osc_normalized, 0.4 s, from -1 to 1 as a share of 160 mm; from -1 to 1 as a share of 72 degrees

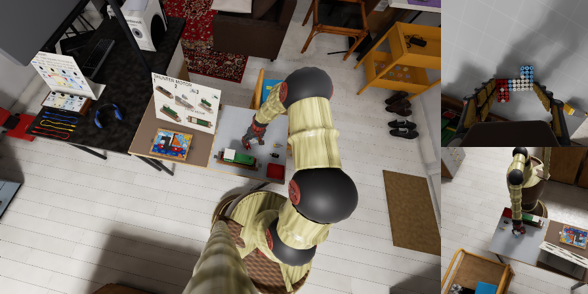R 489 188 20, 0 0 -100, 63 -78 0, 88. Base. Camera 30 216 1003, 33 14 -93, 38 -92 0

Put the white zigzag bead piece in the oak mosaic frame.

[-0.071, 0.198, 0.172, 0.000, 0.000, 0.000, -0.23, 0.000, 0.000, 0.000]
